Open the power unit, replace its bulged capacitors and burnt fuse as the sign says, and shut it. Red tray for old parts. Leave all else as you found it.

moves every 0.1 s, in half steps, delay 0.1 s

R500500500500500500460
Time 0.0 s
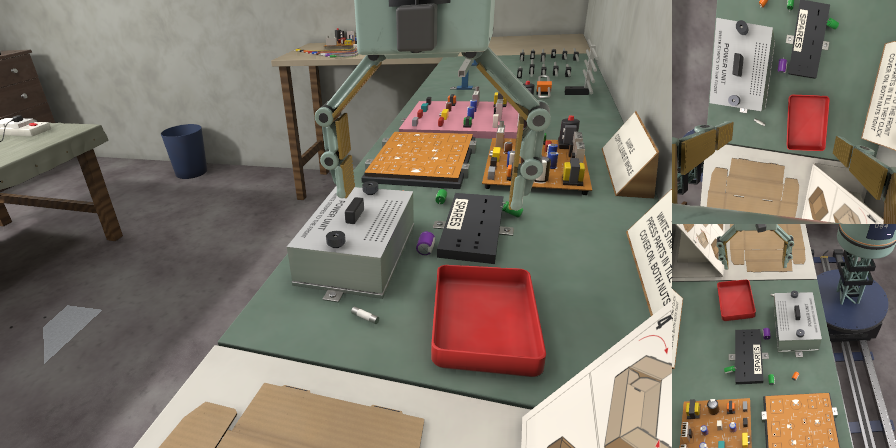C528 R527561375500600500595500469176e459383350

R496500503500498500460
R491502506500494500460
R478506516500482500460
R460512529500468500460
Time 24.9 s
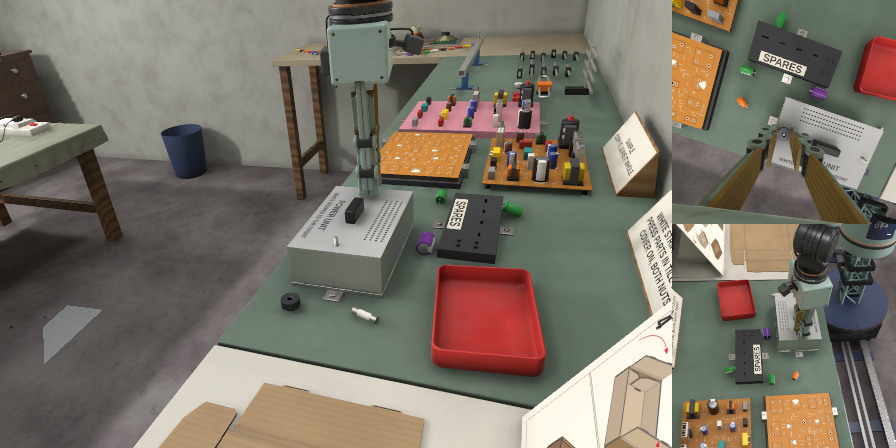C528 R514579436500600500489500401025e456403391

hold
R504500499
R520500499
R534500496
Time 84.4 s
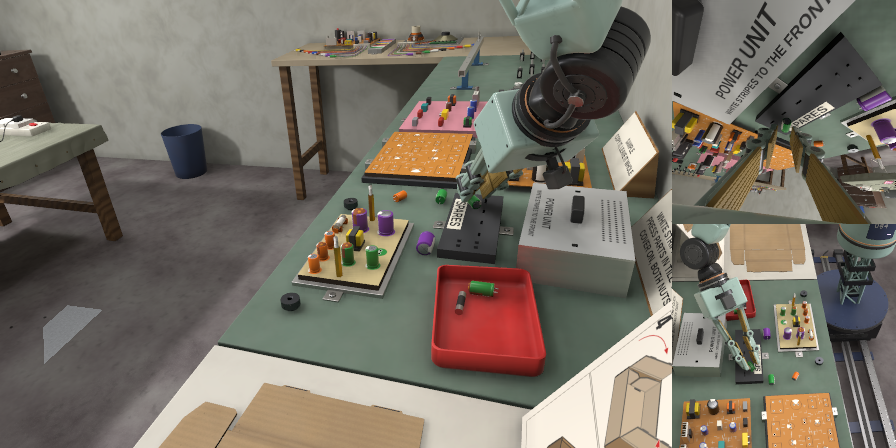C528 R559590440485571569402500480027e497440358

R500508500
hold
hold
hold
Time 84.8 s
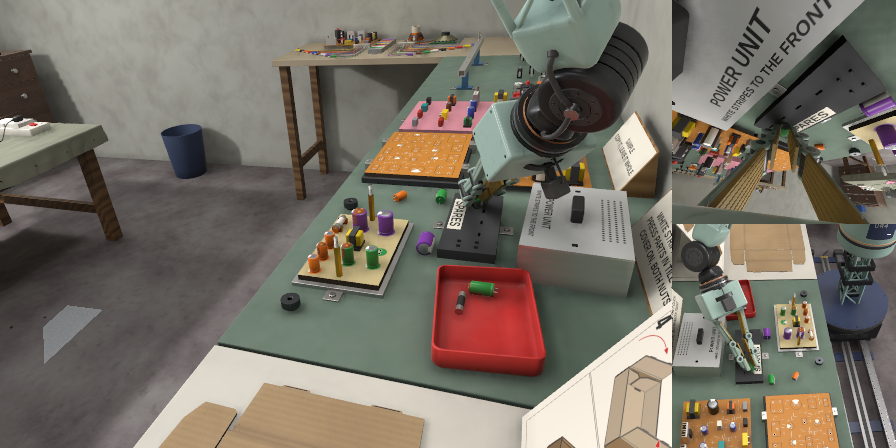C528 R559592440486570570402500480017e498442358

hold
R500498500
R500494500
R500488500497498507500
R499484496494494513500
R501486494487492522500
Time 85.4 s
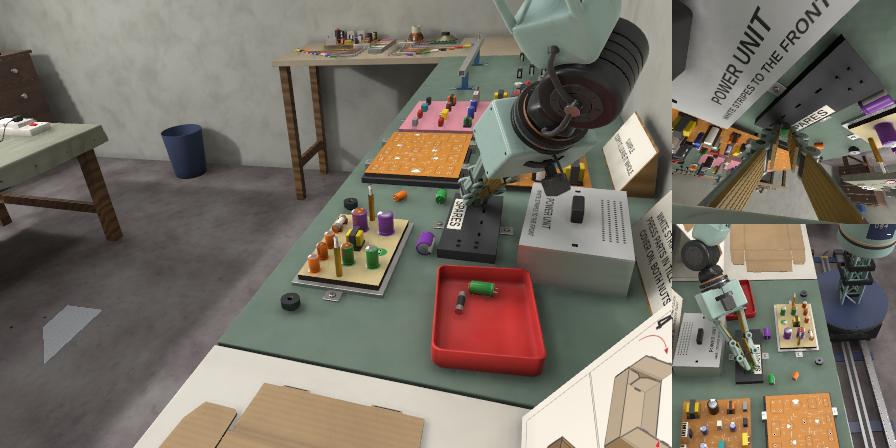C528 R559591440485571569402499480017e498442358

R501488492482490527500
R500494490472490529500
R498498490462490529500
R500498490453492524500
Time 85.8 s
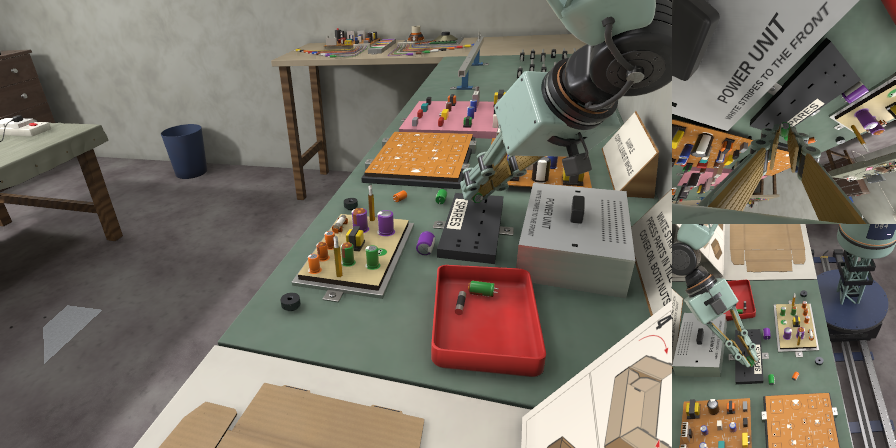C528 R559588438468575558405478476017e500449361

R500498490446496517500
R500498488439500510500
R500496488434504505500
R500498490427508500500
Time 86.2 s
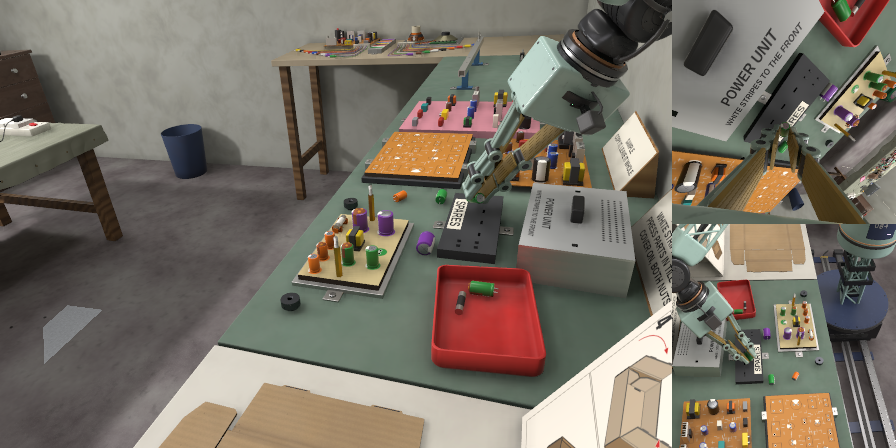C528 R559587436456585527410458486017e499461372

R498498490424512492500
R498500490422518484500
R498498490423522478500
R498500490433522475500
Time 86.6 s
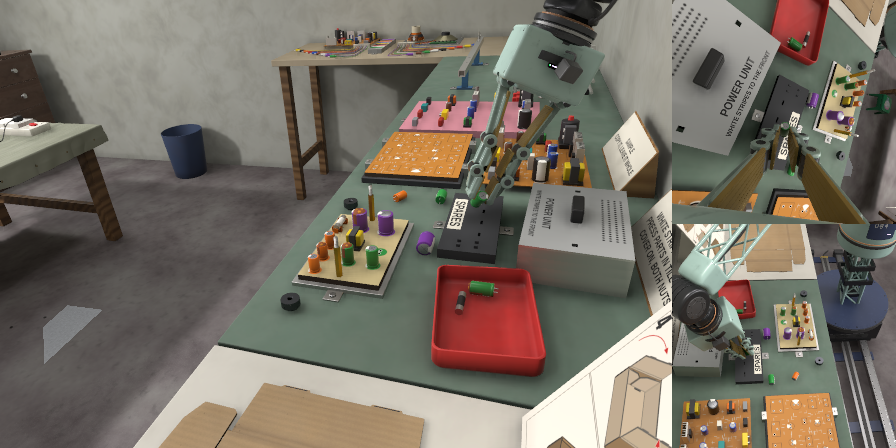C528 R560586433460591487409462517017e494476389

R497502492441520475500
R497504492454518477500
R497514494465514482500
R495518495478508487500
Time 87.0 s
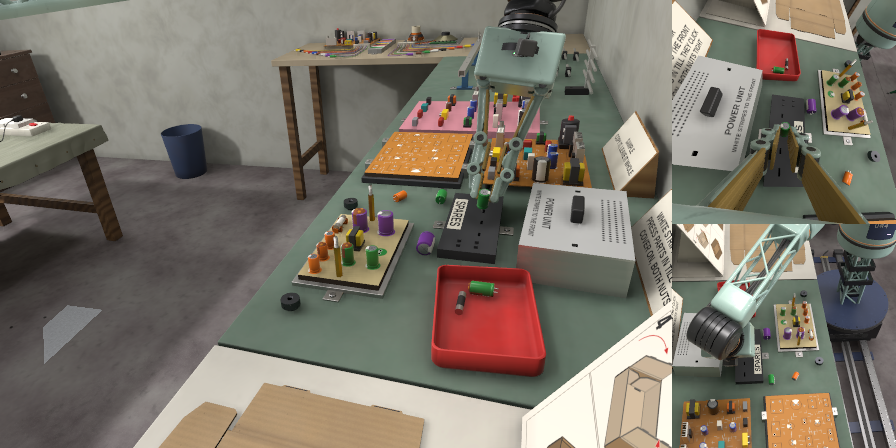C528 R560586431471585457410491542017e488493403

R497520496
R498514498
hold
hold
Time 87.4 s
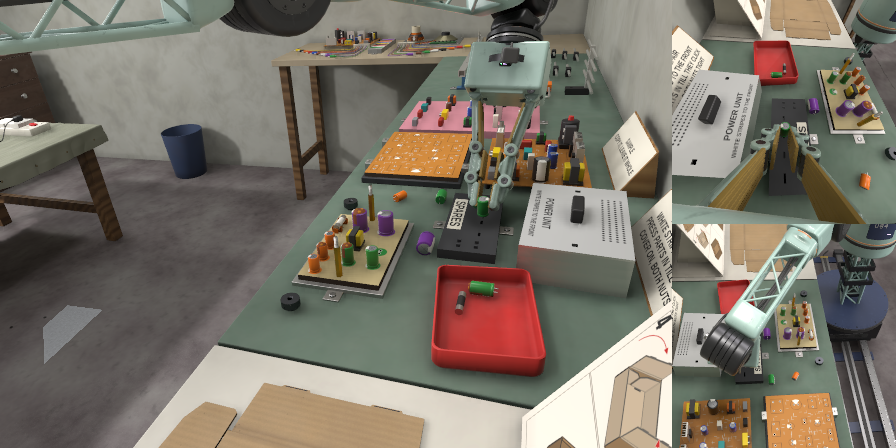C528 R560589431474582449411500546017e486503406

hold
hold
R498502500
R498506500
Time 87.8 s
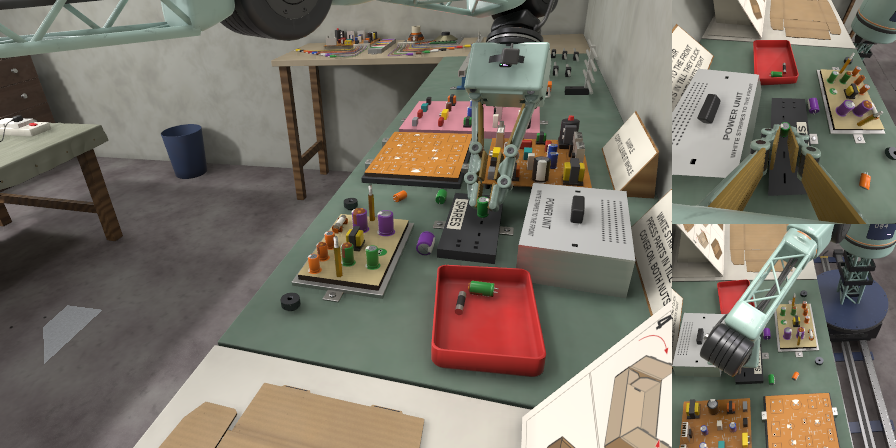C528 R560589431474582449411500546017e486504406

R498508500502500500500
R500510500
R502510502
R502512502
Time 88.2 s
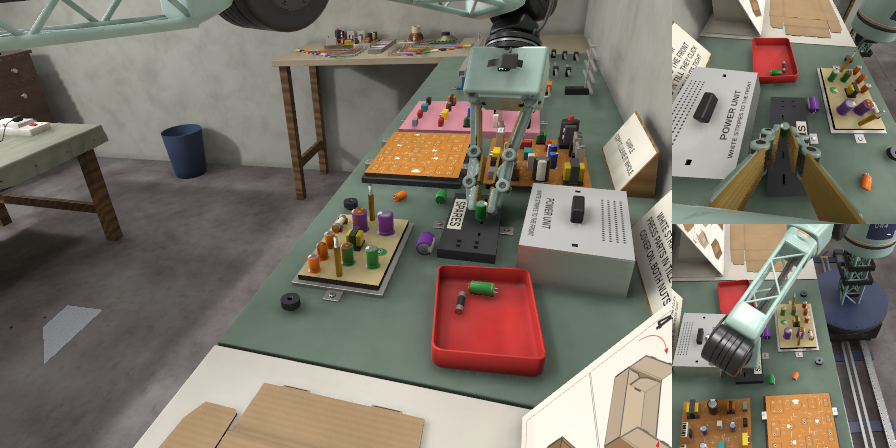C528 R560591431474583450411500546017e487502406

hold
R500508500
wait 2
R500506500
hold
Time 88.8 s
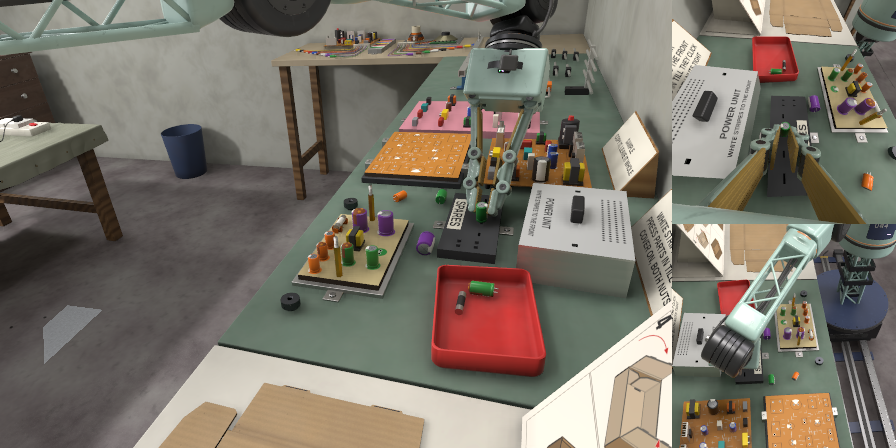C528 R560591431474583450411500546017e486503406

R500502500
R500496500
R500492500
R500488500
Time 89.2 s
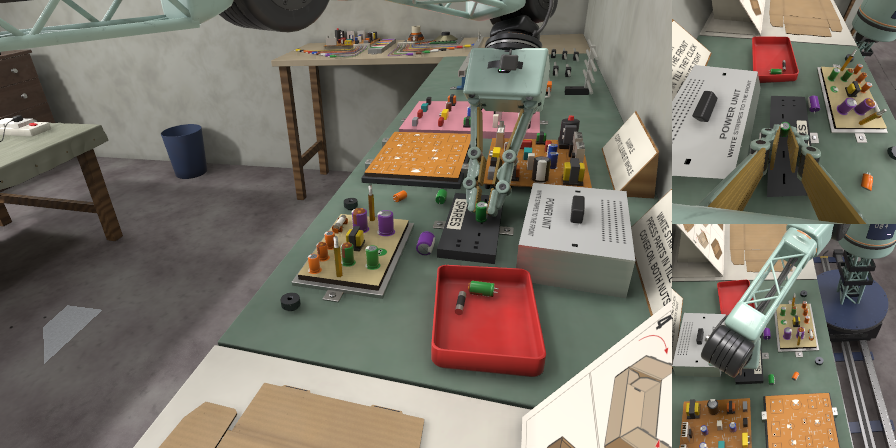C528 R560591431474583450411500546017e487502406

R500490500
R500492500
hold
hold
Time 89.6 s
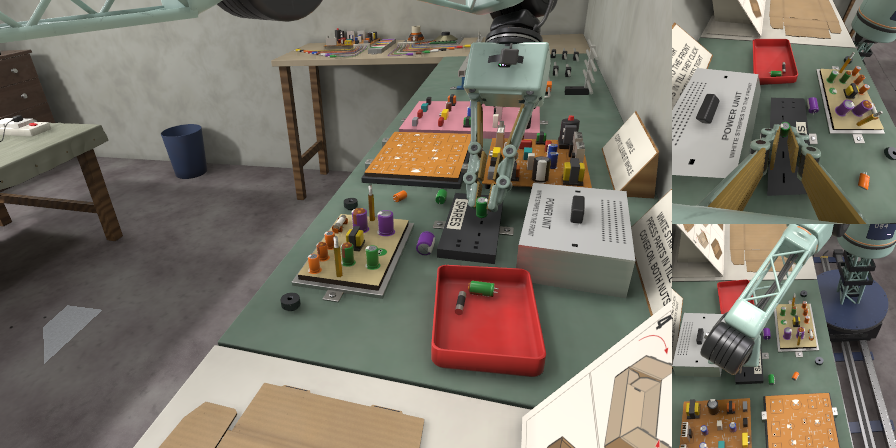C528 R560589431474583450411500546017e487499406

hold
R500502500
hold
R500506498
